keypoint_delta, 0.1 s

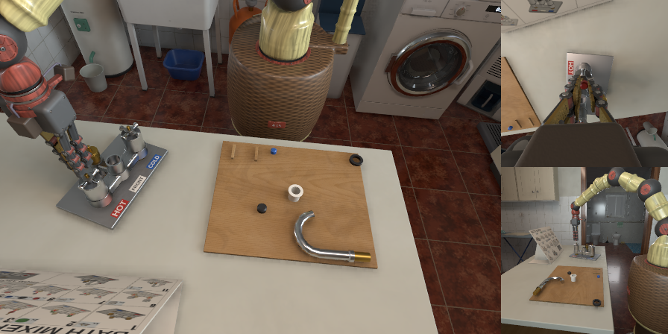R -330 513 382, 1 100 1, -97 0 24, 14. Camera 686, 4 80 60, 100 -5 0

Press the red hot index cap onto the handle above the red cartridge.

R501504500491500502506500498
